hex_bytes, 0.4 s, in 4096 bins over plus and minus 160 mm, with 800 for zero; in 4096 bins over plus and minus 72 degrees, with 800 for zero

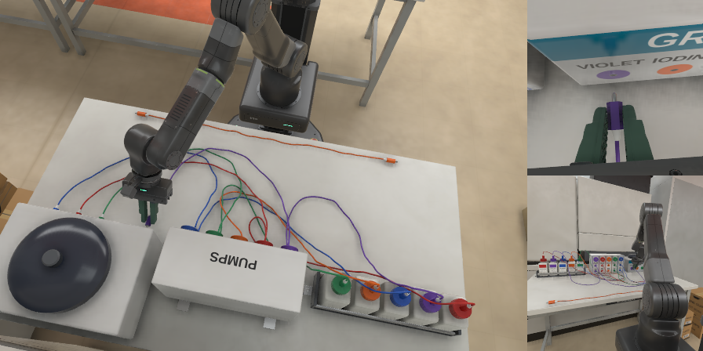R -249 916 345, -9 87 -48, -98 0 18, 14. Base. Camera 972, 5 89 46, 100 -6 0

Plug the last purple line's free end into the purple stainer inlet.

8018058228067FB7FAFFF800800800
